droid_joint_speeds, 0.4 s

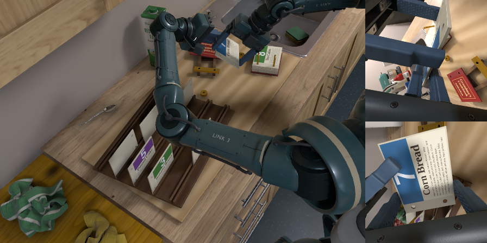R joints 99 10 -92 81 -90 54 -76, 536 127 197, 31 53 -79, -40 -68 -62, 89. L joints 77 35 -59 63 120 -78 7, 598 126 216, 6 -84 -54, 32 53 -78, 13. Torso joints 439. Base. Camera -187 559 878, 61 -22 -76, -43 -90 -8

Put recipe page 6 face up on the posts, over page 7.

[0.00, 0.00, 0.00, 0.00, 0.00, 0.00, 0.00, 0.24, 0.01, 0.03, 0.02, 0.00, 0.01, -0.04, -0.01, 0.79, 0.000, 0.000, 0.000, 0.000]
